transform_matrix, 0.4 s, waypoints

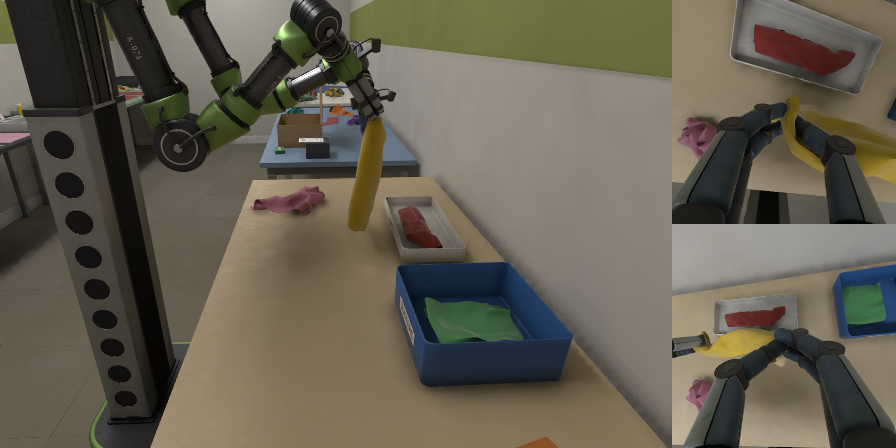R 574 -123 374, 57 7 -82, 1 -100 -8, 0, tips 0 -4 143, 12 -2 144, -12 5 146. L 604 97 250, 19 -4 -98, 14 -99 7, 0, tips 0 8 145, 12 -4 147, -12 -3 148. Base. Camera 442 -1074 524, 5 91 -40, 100 -5 0
right matrix: 0.823 0.007 0.568 0.574 -0.037 -0.997 0.067 -0.123 0.567 -0.077 -0.820 0.374; gripper: 0.000; thumb: 0.000 -0.004 0.143; index: 0.012 -0.002 0.144; middle: -0.012 0.005 0.146
left matrix: 0.972 0.142 0.189 0.604 0.152 -0.988 -0.038 0.097 0.181 0.065 -0.981 0.250; gripper: 0.000; thumb: 0.000 0.008 0.145; index: 0.012 -0.004 0.147; middle: -0.012 -0.003 0.148
base: 0.000 0.000 0.000

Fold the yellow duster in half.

right matrix: 0.852 0.004 0.524 0.583 -0.010 -1.000 0.025 -0.141 0.524 -0.026 -0.852 0.343; thumb: 0.000 0.021 0.128; index: 0.012 -0.019 0.134; middle: -0.012 -0.017 0.135
left matrix: 0.935 0.048 0.351 0.601 0.054 -0.999 -0.007 0.121 0.350 0.025 -0.936 0.285; thumb: 0.000 -0.020 0.128; index: 0.012 0.018 0.134; middle: -0.012 0.022 0.133
